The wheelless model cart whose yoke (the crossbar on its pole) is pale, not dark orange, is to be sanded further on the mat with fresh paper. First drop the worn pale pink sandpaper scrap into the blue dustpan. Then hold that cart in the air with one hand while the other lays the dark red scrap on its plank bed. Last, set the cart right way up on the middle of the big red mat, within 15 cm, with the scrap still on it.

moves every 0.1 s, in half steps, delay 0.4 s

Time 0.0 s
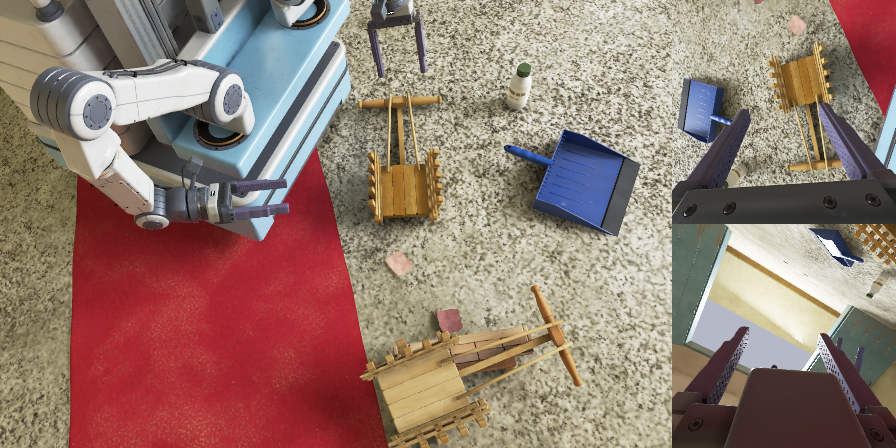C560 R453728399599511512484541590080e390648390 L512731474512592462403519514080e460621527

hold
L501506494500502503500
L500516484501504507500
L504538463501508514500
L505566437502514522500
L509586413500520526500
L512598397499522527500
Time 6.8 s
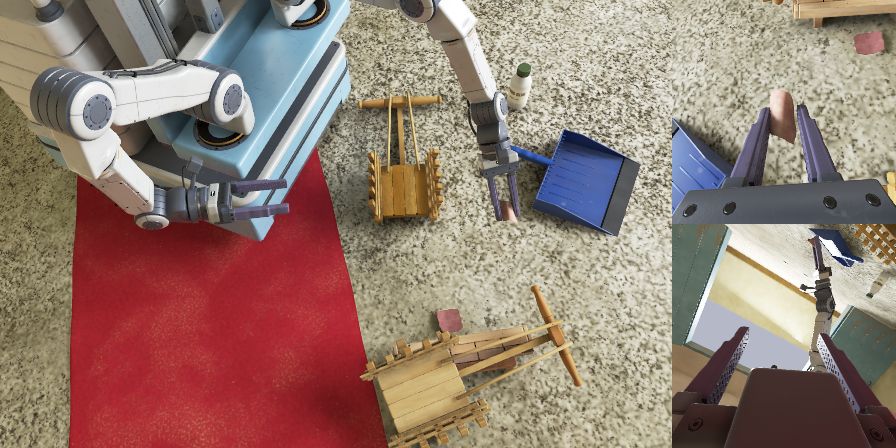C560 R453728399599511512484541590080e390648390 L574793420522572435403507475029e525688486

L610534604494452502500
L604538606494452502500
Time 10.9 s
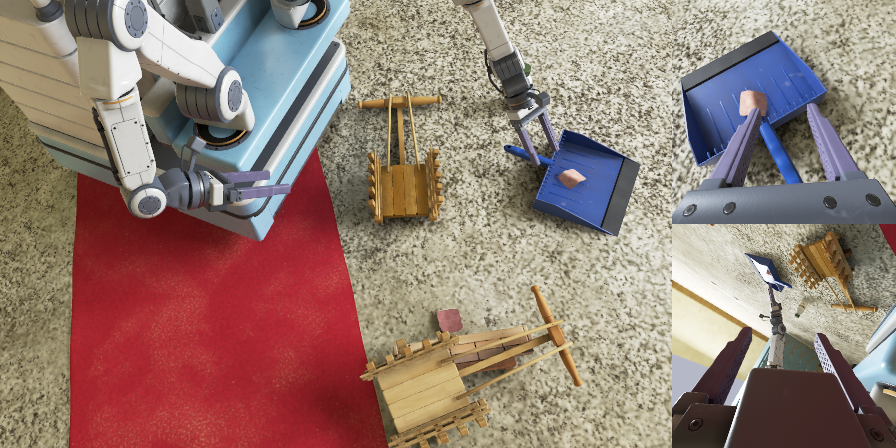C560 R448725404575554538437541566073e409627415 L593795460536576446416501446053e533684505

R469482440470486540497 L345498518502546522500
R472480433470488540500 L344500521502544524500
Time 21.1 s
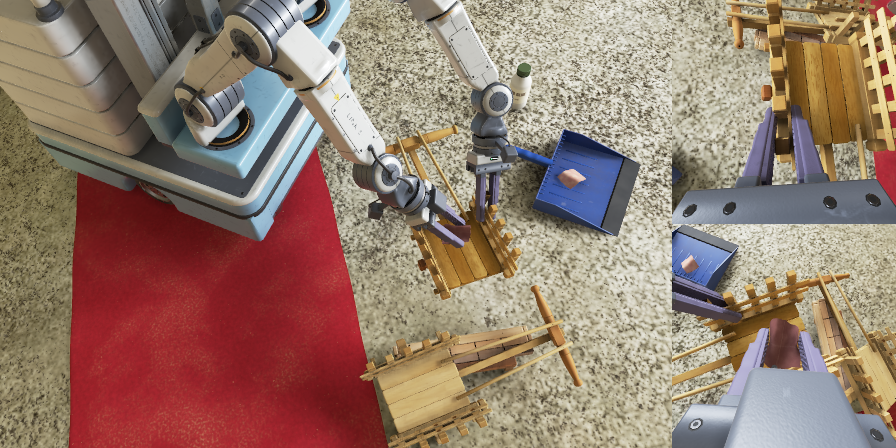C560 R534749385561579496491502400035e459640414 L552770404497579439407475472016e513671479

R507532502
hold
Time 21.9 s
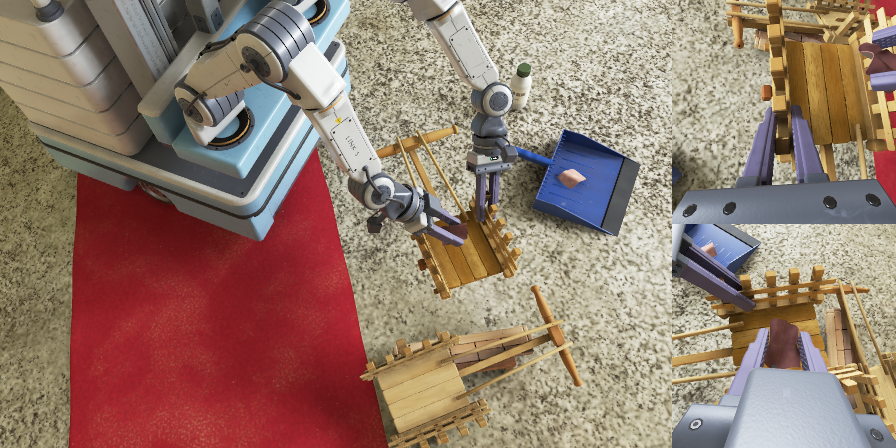C560 R535757389564577502503500400035e464645410 L552770404497579439407475472016e513671479

R516548500
R521562501
R521566501
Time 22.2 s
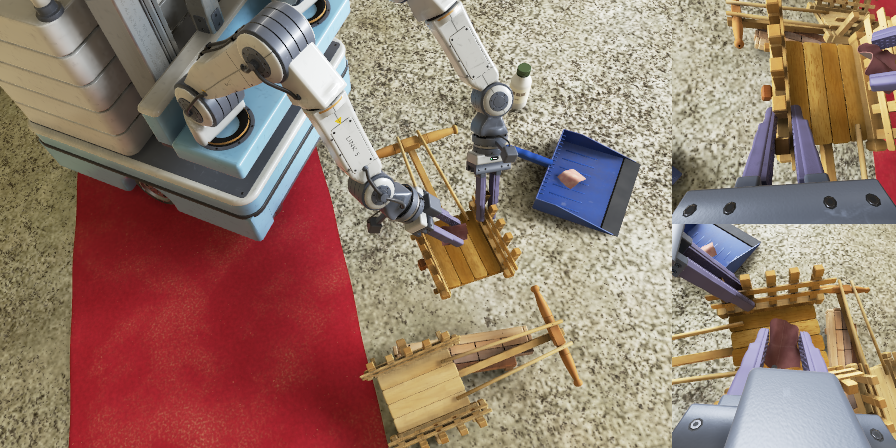C560 R535758389564577502503500400035e464646410 L552770404497579439407475472016e513671479

R518558501
R513546500
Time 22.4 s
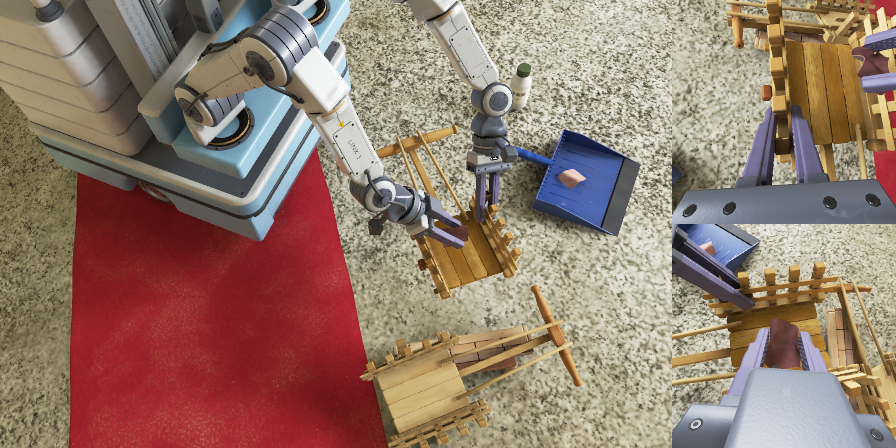C560 R536761389564577502503500400035e466648409 L552770404497579439407475472016e513671479

R508530501
R506520501502500499528
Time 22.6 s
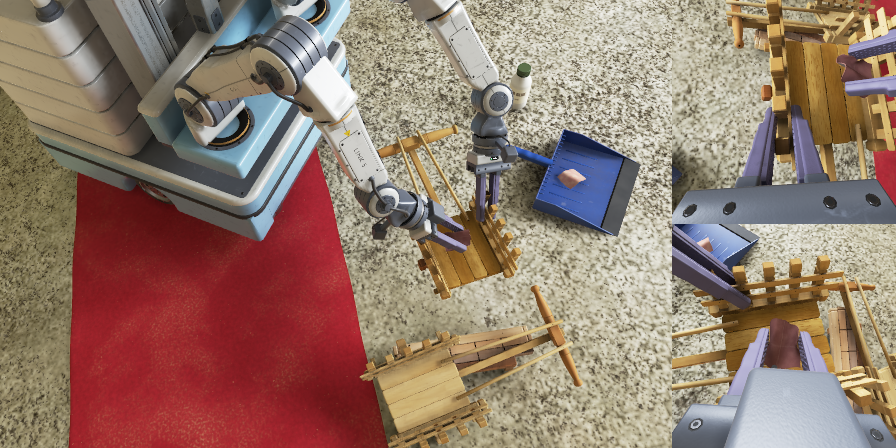C560 R538766389564577502503500400035e469652407 L552770404497579439407475472016e513671479

hold
hold
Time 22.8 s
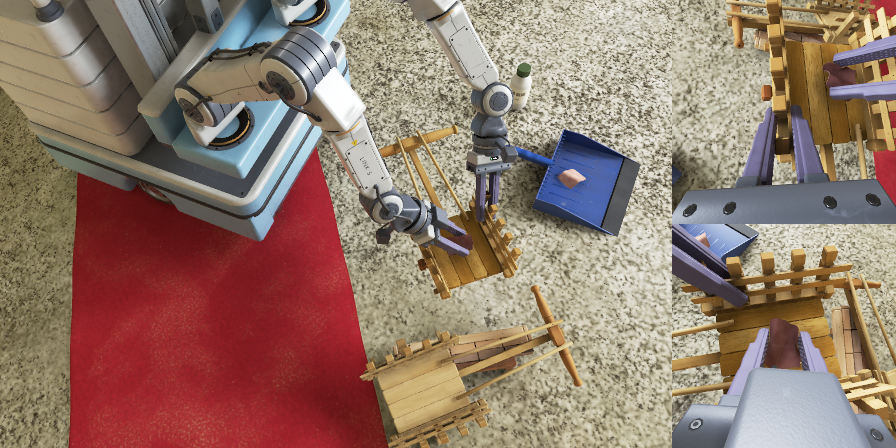C560 R539770389564577502503500400035e472656406 L552770404497579439407475472016e513671479

hold
R499498498
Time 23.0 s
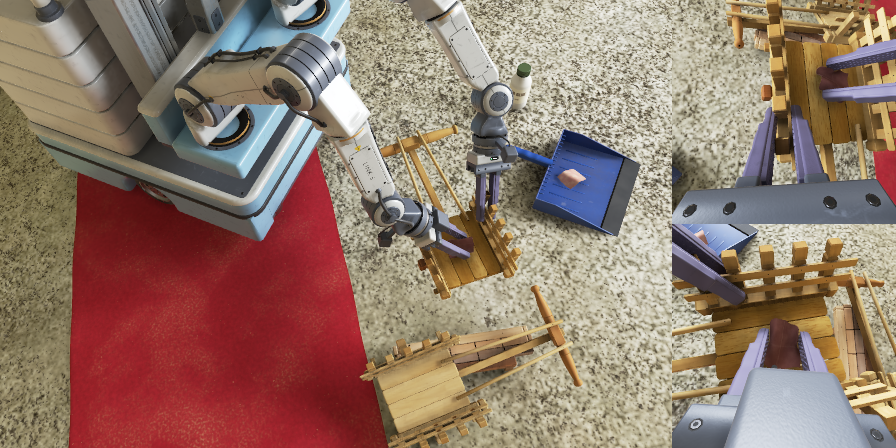C560 R540772389564577502503500400046e473657406 L552770404497579439407475472016e513671479

R497490500
R494478499
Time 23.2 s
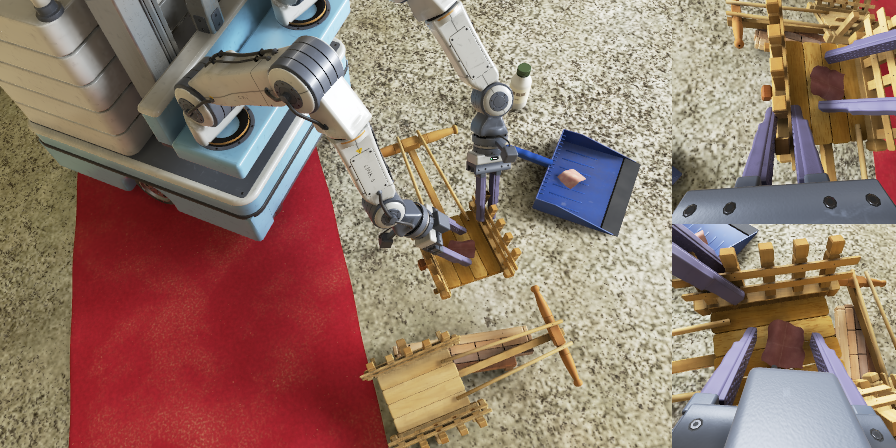C560 R540773389564576503503501400063e473658405 L552770404497579439407475472016e513671479

R487452500
R479428499
R473408499
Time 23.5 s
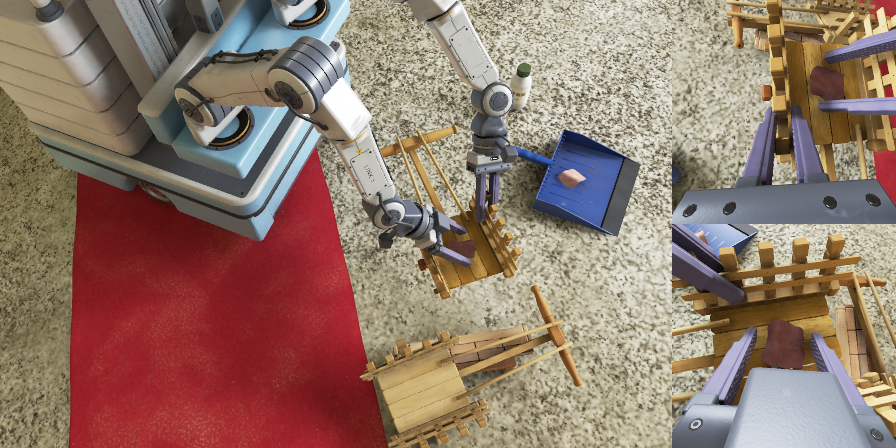C560 R540773389564576503503501400063e473658405 L552770404497579439407475472016e513671479

R473400499500502500500
R480406504502506499500
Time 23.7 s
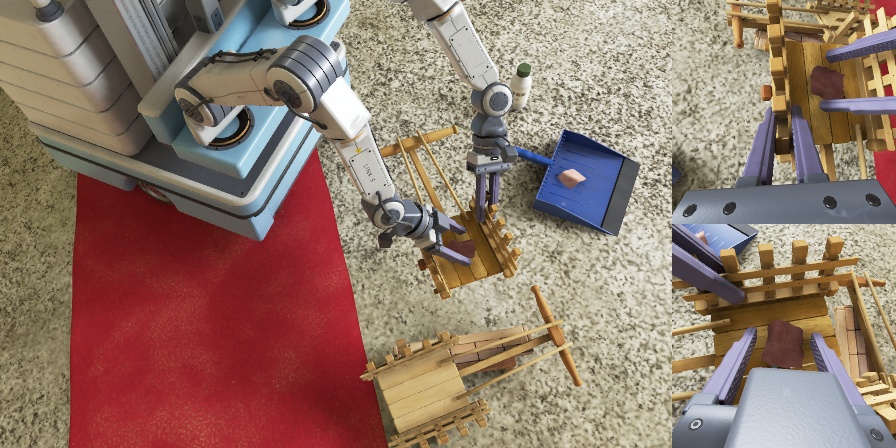C560 R539771389565576503503501400063e472656406 L552770404497579439407475472016e513671479

R491418508505512496497
R507440515511522491500
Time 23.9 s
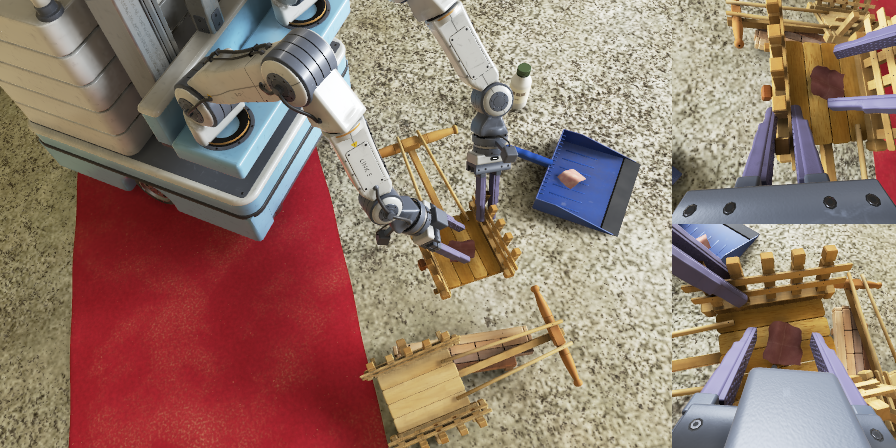C560 R538765389565576503503501400063e468650408 L552770404497579439407475472016e513671479

R521460519516532487497
R524476520519540485500
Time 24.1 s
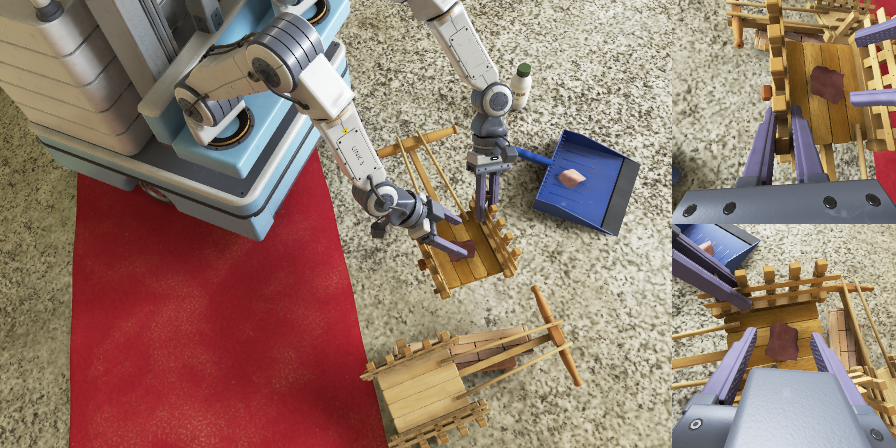C560 R536758388565576502503501400063e463645410 L552770404497579439407475472016e513671479

R524482517519544485500
R516488510517546486500
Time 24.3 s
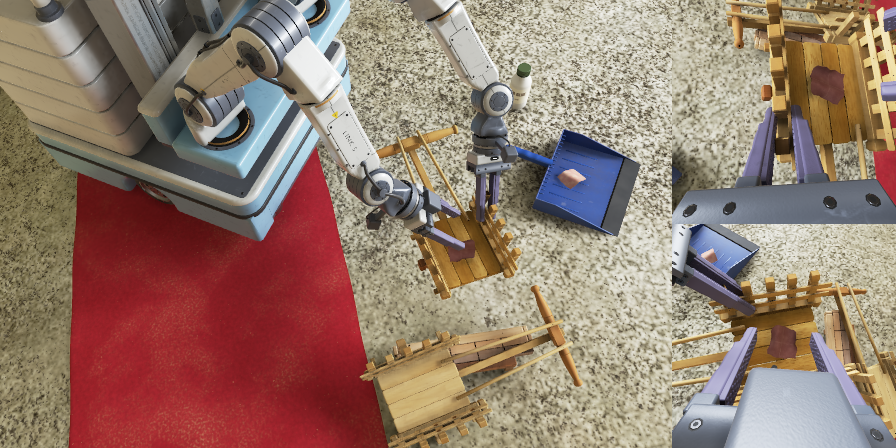C560 R535751389565576501499502400060e460641413 L552770404497579439407475472016e513671479

R511490507517548489495
R501494504515548490500
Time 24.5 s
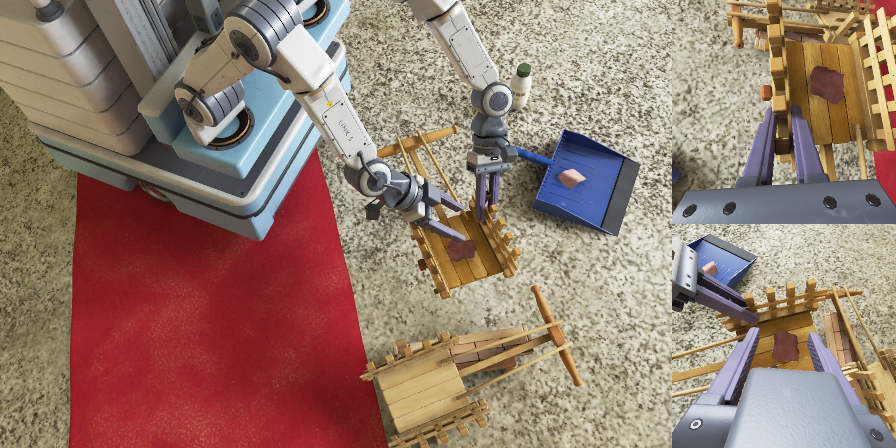C560 R537748391568573498491506401057e460640415 L552770404497579439407475472016e513671479

R493496501515550493500
R483502498513550494500
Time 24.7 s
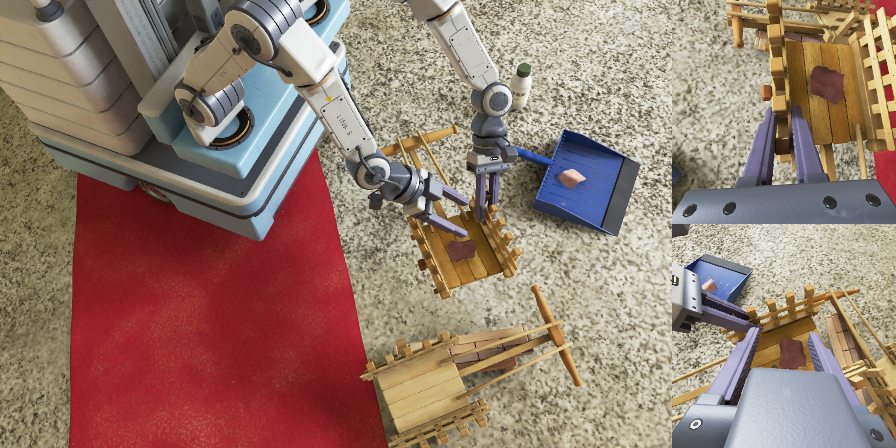C560 R538747392571571494479512403057e461640417 L552770404497579439407475472016e513671479

R476506499513550497497
R466510499513550500500
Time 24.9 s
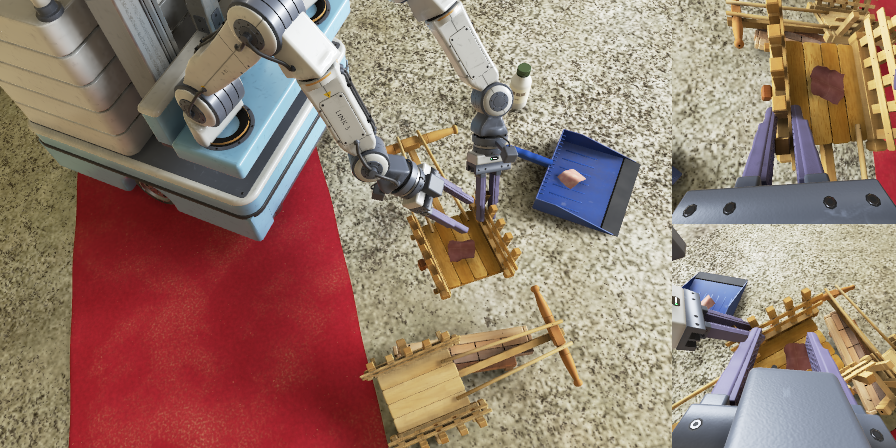C560 R539746392572569488468517407052e462639420 L552770404497579439407475472016e513671479

R459512500514552501500
R449516500513552503500
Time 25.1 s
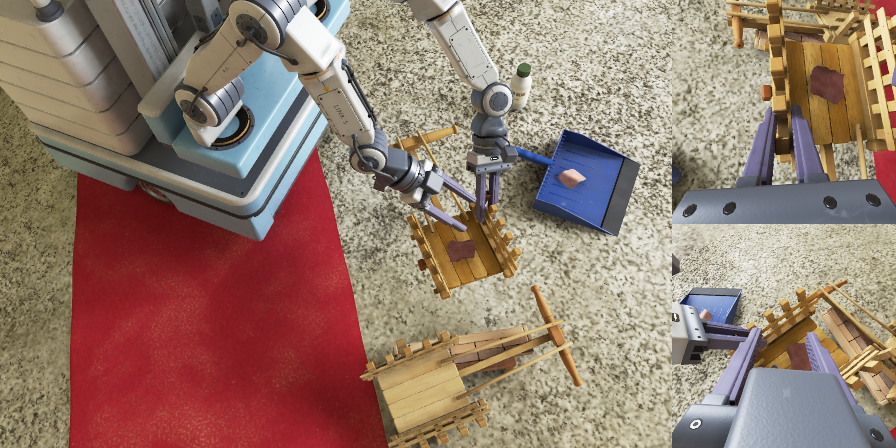C560 R539746393571568481456522413052e462638422 L552770404497579439407475472016e513671479

R443518503512552506500
R434522504512550508500
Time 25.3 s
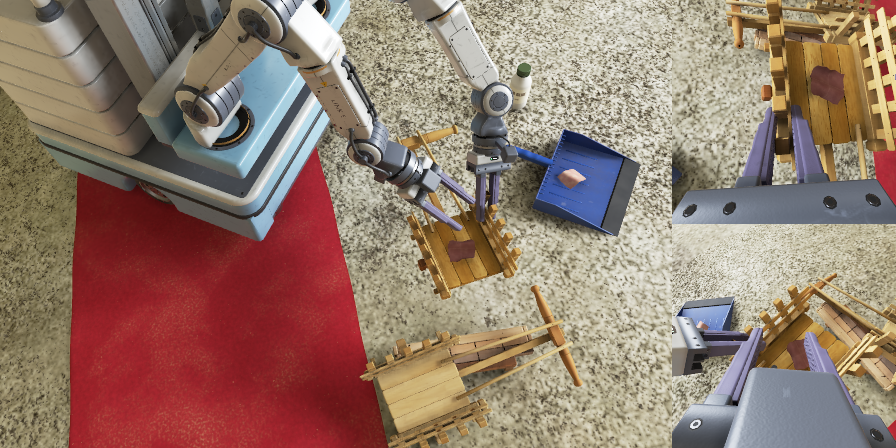C560 R537747393569568474445525420049e462638424 L552770404497579439407475472016e513671479

R428524507512550508500
R422528512512550511500
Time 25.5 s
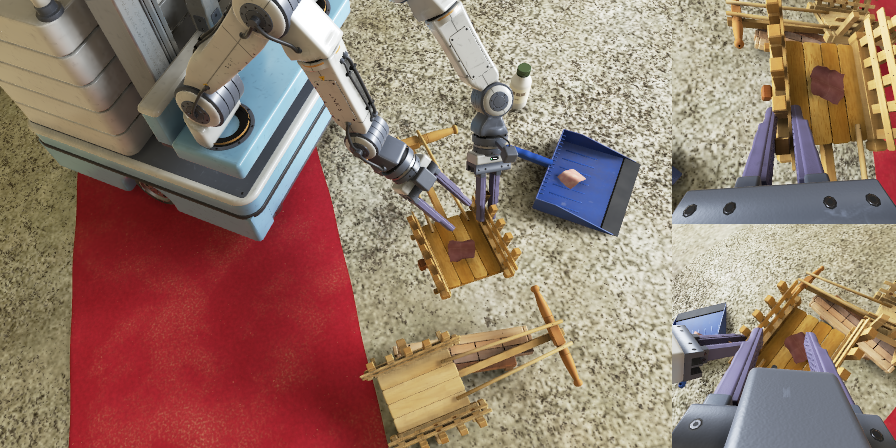C560 R534747393564569468435528429049e463637427 L552770404497579439407475472016e513671479

R419526514512548511500
R432522514509538511500
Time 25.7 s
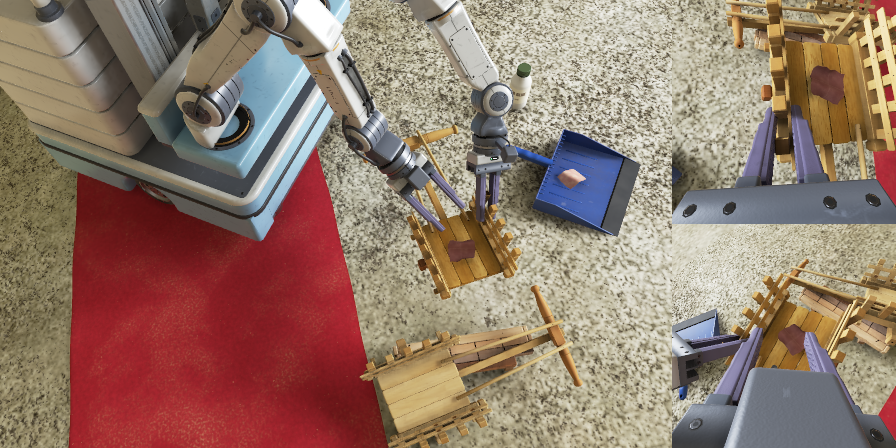C560 R529749393559571461425529440049e463637429 L552770404497579439407475472016e513671479

R450516512506528508500
R471510505504516505500
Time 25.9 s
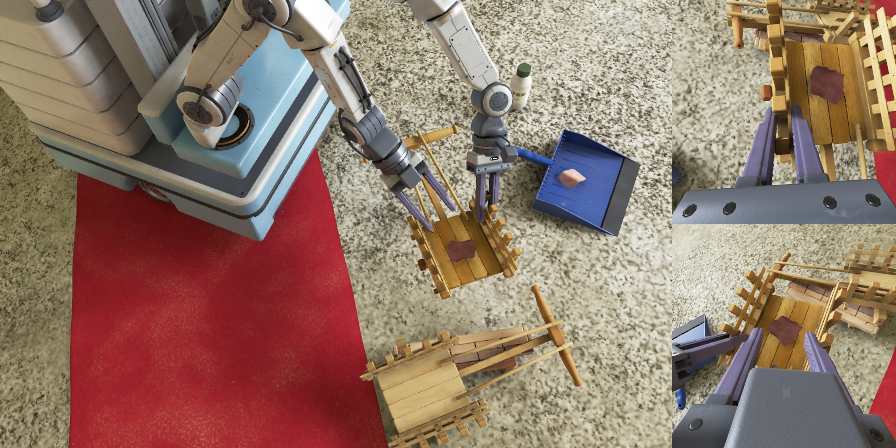C560 R524751393551574457418529451049e463637431 L552770404497579439407475472016e513671479

R487504503
hold
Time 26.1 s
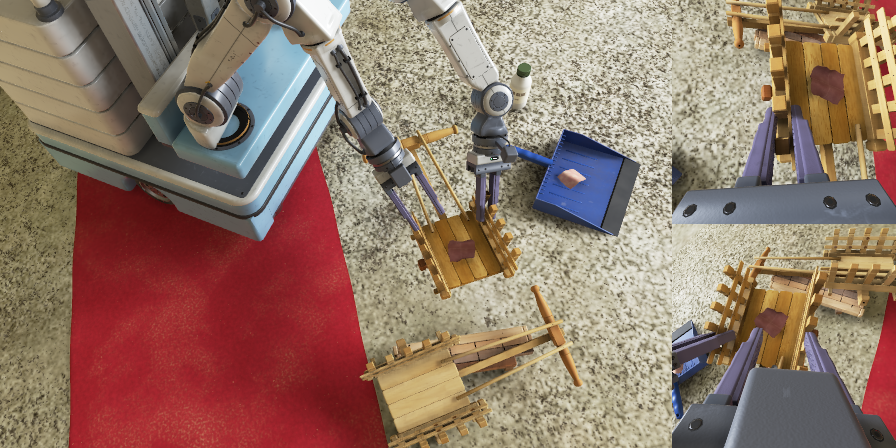C560 R518753395543577453411528463049e463636433 L552770404497579439407475472016e513671479

hold
hold
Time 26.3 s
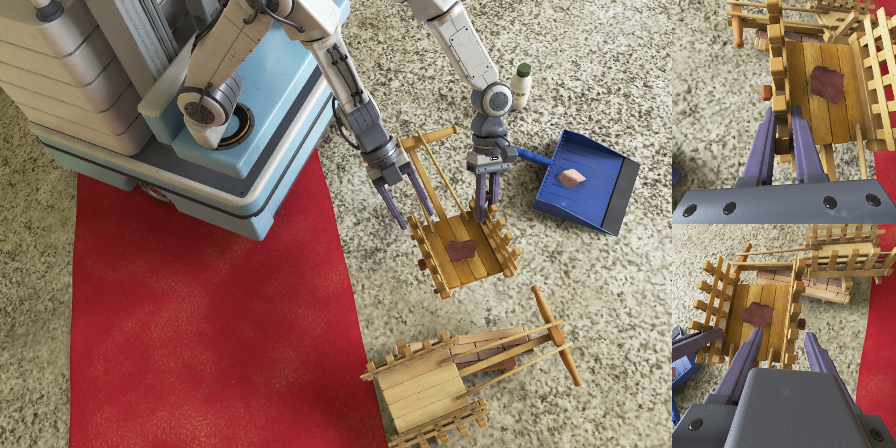C560 R514754396538579451408526470049e463636434 L552770404497579439407475472016e513671479

R502504499
R504512499
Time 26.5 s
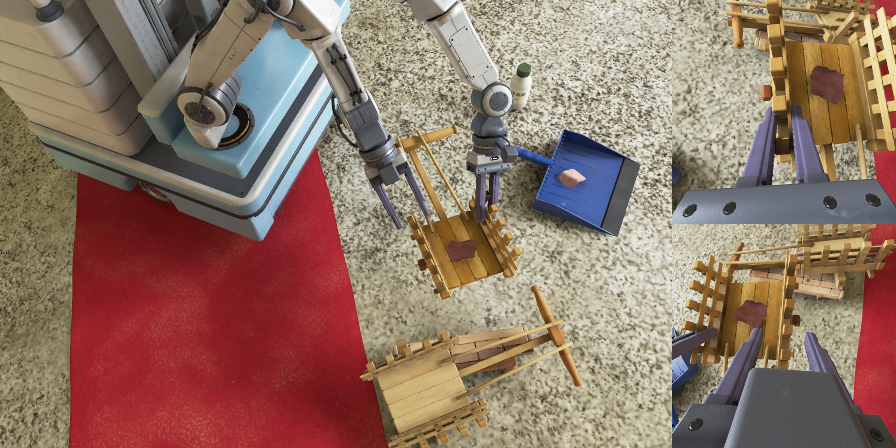C560 R513755396537579451407526472049e463636434 L552770404497579439407475472016e513671479

R509530495
R515548493
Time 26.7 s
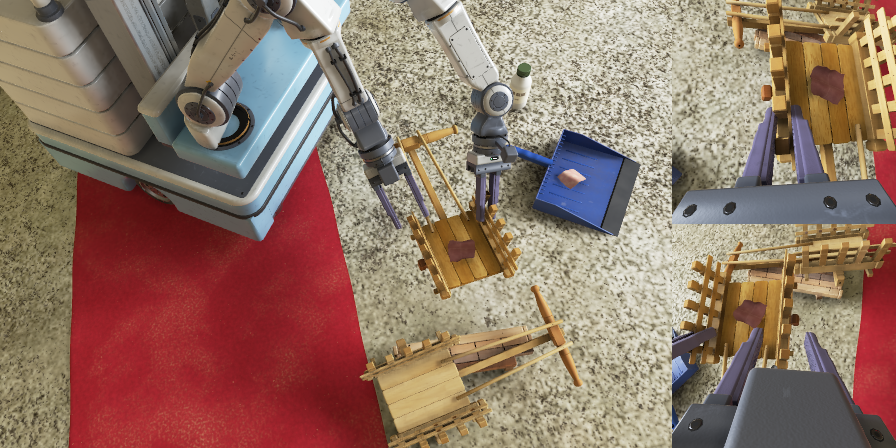C560 R513755396537579451407526472049e463636434 L552770404497579439407475472016e513671479

R520562489
R521566491
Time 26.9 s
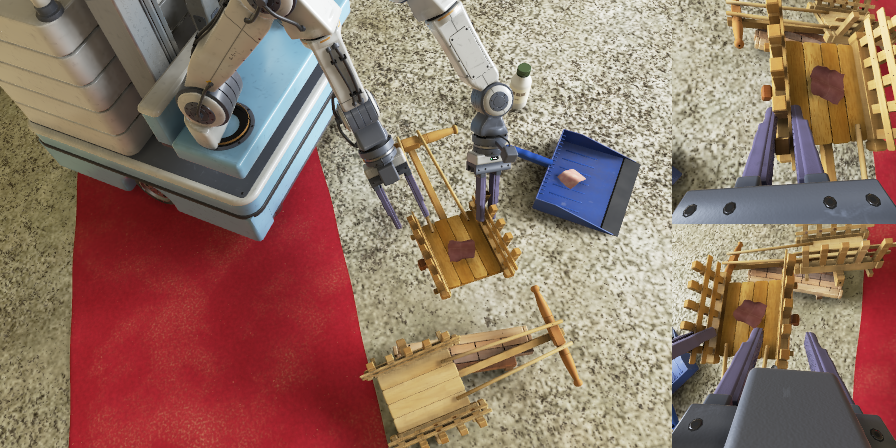C560 R513755396537579451407526472049e463636434 L552770404497579439407475472016e513671479

R519558492
R516548495
